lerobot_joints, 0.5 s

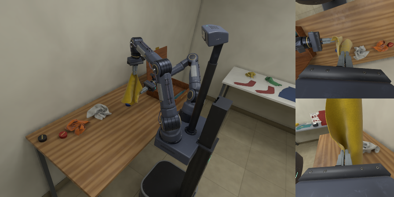R joints 38 41 49 116 47 27 -124, 450 -8 243, 21 92 -33, 98 -22 0, 2. L joints -44 31 -23 60 -7 99 4, 475 68 432, 0 0 -100, 32 95 0, 2. Torso joints 593. Base. Camera -261 1013 1006, 44 -71 -55, -80 -59 11
{"right_j1.pos": 38.1, "right_j2.pos": 41.4, "right_j3.pos": 48.7, "right_j4.pos": 116.4, "right_j5.pos": 47.3, "right_j6.pos": 26.7, "right_j7.pos": -123.5, "right_grip.pos": 2, "left_j1.pos": -43.6, "left_j2.pos": 31.3, "left_j3.pos": -22.6, "left_j4.pos": 59.6, "left_j5.pos": -7.0, "left_j6.pos": 99.0, "left_j7.pos": 3.7, "left_grip.pos": 2, "t1.pos": 592.7, "forward.pos": 0.0, "left.pos": 0.0, "turn_left.pos": 0.0}

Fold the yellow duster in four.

{"right_j1.pos": 32.0, "right_j2.pos": 34.3, "right_j3.pos": 41.0, "right_j4.pos": 112.2, "right_j5.pos": 39.5, "right_j6.pos": 35.8, "right_j7.pos": -112.7, "right_grip.pos": 0, "left_j1.pos": -39.0, "left_j2.pos": 30.7, "left_j3.pos": -14.2, "left_j4.pos": 59.4, "left_j5.pos": -10.9, "left_j6.pos": 99.6, "left_j7.pos": -32.6, "left_grip.pos": 0, "t1.pos": 592.8, "forward.pos": 0.0, "left.pos": -0.2, "turn_left.pos": 0.0}
